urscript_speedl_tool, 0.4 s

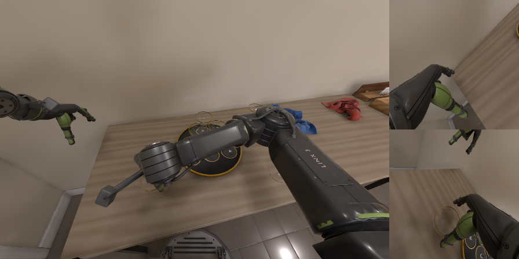R -142 410 198, 0 100 0, -66 0 76, 96, tips 15 -12 123, 24 104 125, 7 106 125, -10 40 66, -21 39 59. L -416 343 342, -1 100 1, 0 1 -100, 96, tips 15 12 123, 24 -105 124, 7 -106 125, -10 -40 66, -21 -40 59. Base. Head 0 45. Camera 544, 0 71 71, 100 0 0

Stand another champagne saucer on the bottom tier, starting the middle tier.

speedl(in_tool([0.000, 0.000, 0.025, 0.00, 0.00, 0.00]), a=5) # right
rq_move(0) # right
set_thumb([0.000, 0.000, 0.000]) # right
set_index([0.000, 0.000, 0.000]) # right
set_middle([0.000, 0.000, 0.000]) # right
set_ring([0.000, 0.000, 0.000]) # right
set_little([0.000, 0.000, 0.000]) # right
speedl(in_tool([0.000, 0.000, 0.000, 0.00, 0.00, 0.00]), a=5) # left
rq_move(0) # left
set_thumb([0.000, 0.000, 0.000]) # left
set_index([0.000, 0.000, 0.000]) # left
set_middle([0.000, 0.000, 0.000]) # left
set_ring([0.000, 0.000, 0.000]) # left
set_little([0.000, 0.000, 0.000]) # left
set_base([0.000, 0.000, 0.000])
set_head([0.00, 0.00])
